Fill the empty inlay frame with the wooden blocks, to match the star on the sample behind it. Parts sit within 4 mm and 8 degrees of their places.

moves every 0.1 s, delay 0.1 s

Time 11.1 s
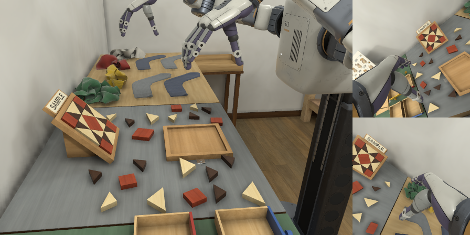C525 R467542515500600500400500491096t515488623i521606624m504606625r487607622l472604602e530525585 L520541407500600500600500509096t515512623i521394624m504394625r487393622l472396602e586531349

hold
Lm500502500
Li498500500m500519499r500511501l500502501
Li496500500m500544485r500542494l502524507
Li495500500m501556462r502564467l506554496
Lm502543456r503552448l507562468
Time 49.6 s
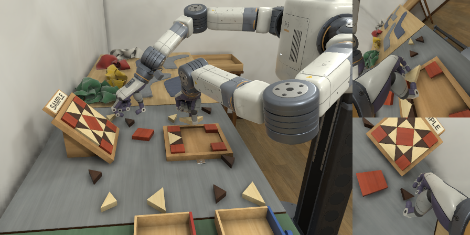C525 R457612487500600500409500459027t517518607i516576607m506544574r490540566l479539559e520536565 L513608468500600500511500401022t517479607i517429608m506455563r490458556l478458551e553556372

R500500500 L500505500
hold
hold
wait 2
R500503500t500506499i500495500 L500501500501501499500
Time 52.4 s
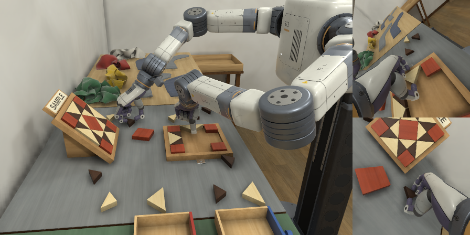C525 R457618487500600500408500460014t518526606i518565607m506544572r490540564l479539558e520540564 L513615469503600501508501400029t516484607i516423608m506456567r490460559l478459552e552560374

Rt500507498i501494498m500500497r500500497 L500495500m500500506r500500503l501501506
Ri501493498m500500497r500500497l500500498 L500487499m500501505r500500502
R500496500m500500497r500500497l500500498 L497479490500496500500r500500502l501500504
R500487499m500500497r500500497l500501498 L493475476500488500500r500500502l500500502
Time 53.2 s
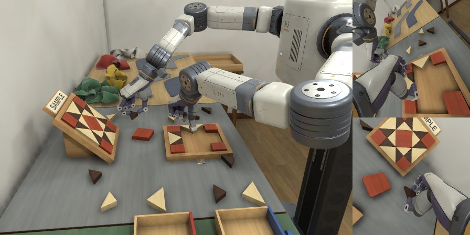C525 R466607484500600500404500473013t518527607i517566608m506544565r491541558l479541553e520533565 L506605447502600502545501411029t516483607i516423608m506456574r490460565l479461559e566551360

R558497480500529500500m500501498r499501499l500501498 L483500441499468500500
R561500479500530499500 L481500440499468500500
R561501480501530499500e493502458 L482501440499468501500
R561501480501530499500m500501499r500501499 L483501440499469500500e523492489
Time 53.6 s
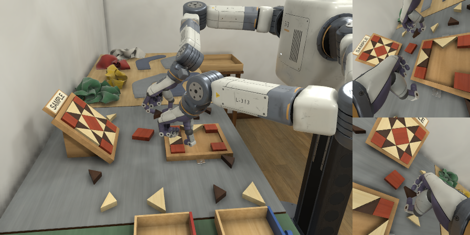C525 R487605477500600499401500510013t518527607i517566608m506544563r490542557l478542551e518533558 L500605425501600502577501436029t516483607i516423608m506456574r490460566l479461559e576549354

R559500480501530499500 L483500441499469500500e520492491
R556500481501528499500 L482500441498468500500e514493494
R549503484501524499500e502509456 L483501444498469500500
R540507487501519499500 L484502446499471500500
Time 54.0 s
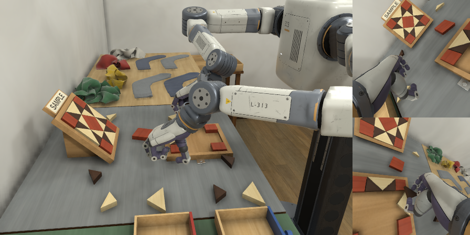C525 R511605469500600499413500549014t518527607i517566608m506545563r490542556l478542551e517537538 L492605400500600501597500478029t516483607i516423608m506456574r490460566l479461559e585546350

R527509492501513500500 L487506456499476500500
R515511496501508499500 L490513468499482500500
R506509498 L493516481499489500500
L497515491
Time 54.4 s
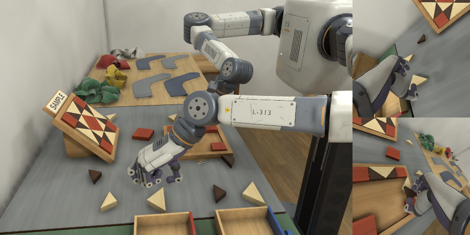C525 R521609466500600500423500563014t518527607i517566608m506545563r490542556l478542551e518541527 L487609382500600501599500510029t516483607i516423608m506456574r490460566l479461559e586547349

R501501500 L499510498499499500500
hold
L500501501
hold
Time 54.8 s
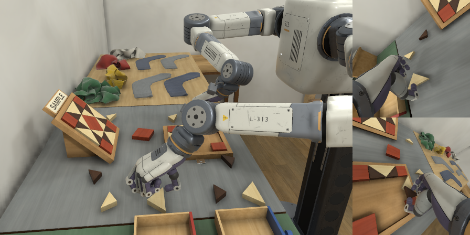C525 R521610466501600500422500563014t518527607i517566608m506545563r490542556l478542551e518542526 L487612382500600500599500511029t516483607i516423608m506456574r490460566l479461559e585548350

hold
hold
R500501499497499502500 L500502500
R500503499495499504500e499494503 L500506500
R500504500495499503500e499490502 L501509501
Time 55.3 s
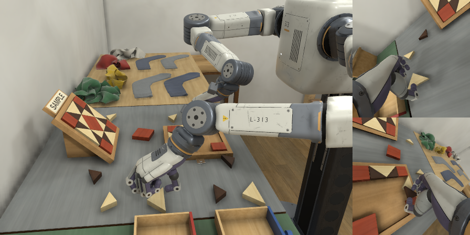C525 R521610466498600496422501562014t518527607i517566608m506545563r490542556l478542551e518541527 L487613382500600500599500511029t516483607i516423608m506456574r490460566l479461559e585548350

R500504500e500493499 L501511500
R500506500499500501500e500497499 L501511500
R500507500e501502497 L500508500
R500507501 L499505500
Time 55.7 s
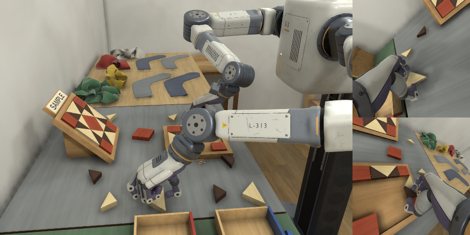C525 R521612466496600494422501562014t518527607i517566608m506545563r490542556l478542551e518539527 L487617382500600500599500511029t516483607i516423608m506456574r490460566l479461559e585549350

R500506501 L499502500
R500504501
R501502502
hold
